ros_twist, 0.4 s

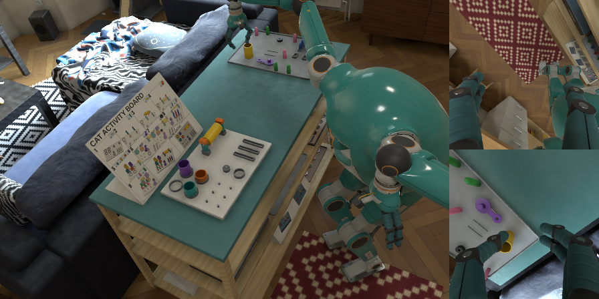R 280 -710 944, 0 1 -100, 100 5 0, 51, tips 0 -35 146, 12 34 147, -12 34 147. L 241 378 1007, 0 0 -100, 0 -100 0, 126, tips 0 75 145, 12 -74 147, -12 -74 147. Base. Camera 658 847 1923, -9 -69 -72, -95 28 -14

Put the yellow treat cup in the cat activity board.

right_twist: {linear: {x: -0.111, y: -0.156, z: -0.039}, angular: {x: 0.00, y: 0.00, z: 0.00}}
right_gripper: {position: 0.052}
right_thumb: {thumb_x: 0.000, thumb_y: 0.000, thumb_z: 0.000}
right_index: {index_x: 0.000, index_y: 0.000, index_z: 0.000}
right_middle: {middle_x: 0.000, middle_y: 0.000, middle_z: 0.000}
left_twist: {linear: {x: 0.000, y: 0.000, z: 0.000}, angular: {x: 0.00, y: 0.00, z: 0.00}}
left_gripper: {position: 0.126}
left_thumb: {thumb_x: 0.000, thumb_y: 0.000, thumb_z: 0.000}
left_index: {index_x: 0.000, index_y: 0.000, index_z: 0.000}
left_middle: {middle_x: 0.000, middle_y: 0.000, middle_z: 0.000}
cmd_vel: {linear: {x: 0.000, y: 0.000}, angular: {z: 0.000}}
